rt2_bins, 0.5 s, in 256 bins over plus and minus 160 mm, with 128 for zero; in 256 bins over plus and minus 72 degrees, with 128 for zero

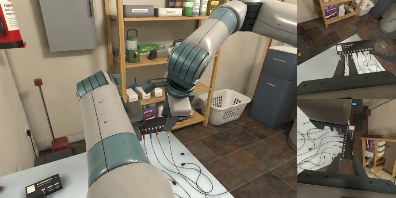R 621 -247 954, 23 -41 -88, 38 -80 47, 44. L 706 -188 908, -10 -53 -84, -92 -28 28, 13. Camera 516 258 1293, 28 -85 -45, -95 -32 2

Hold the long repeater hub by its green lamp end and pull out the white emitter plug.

0 128 128 128 128 128 128 187 127 128 128 128 129 128 255
